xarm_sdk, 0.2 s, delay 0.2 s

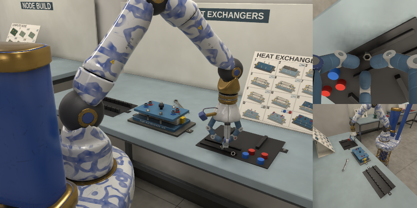R 333 -356 34, 1 0 -100, 99 13 1, 19, tips 0 -17 133, 15 8 132, -15 9 132. Base. Camera -546 -354 496, 91 24 -35, 25 -97 -1
arm.set_servo_cartesian([332.8, -356.4, 34.3, 179.5, 0.2, 97.7])
arm.set_gripper_position(112)
arm.move_thumb(0.0, -17.4, 133.2)
arm.move_index(15.4, 8.3, 132.4)
arm.move_middle(-14.7, 8.9, 132.3)
base.move(0.0, 0.0, 0.0)

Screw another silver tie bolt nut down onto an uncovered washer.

arm.set_servo_cartesian([333.4, -351.4, 13.9, 179.9, 0.3, 99.0])
arm.set_gripper_position(115)
arm.move_thumb(0.0, -17.8, 133.1)
arm.move_index(15.5, 8.4, 132.3)
arm.move_middle(-14.8, 9.0, 132.2)
base.move(-0.1, 0.0, 0.0)
